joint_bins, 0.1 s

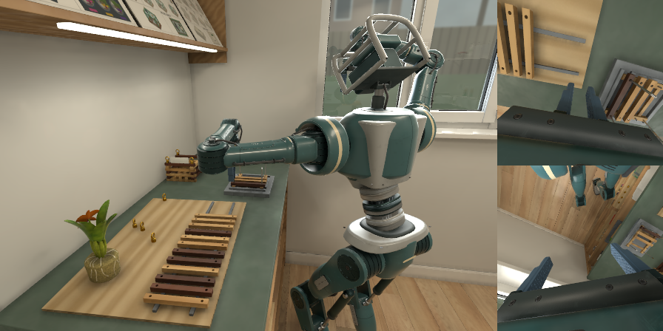R joints 161 39 -112 98 -34 109 -123, 302 -183 457, 0 0 -100, 0 100 0, 110. L joints 83 78 -78 116 -90 95 91, 384 365 130, 1 1 -100, 81 -59 0, 24. Torso joints 384. Base. Camera -574 776 550, 84 -43 -34, -46 -89 -2

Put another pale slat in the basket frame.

128 128 128 128 128 128 128 255 123 142 126 132 126 120 119 56 128 128 128 128
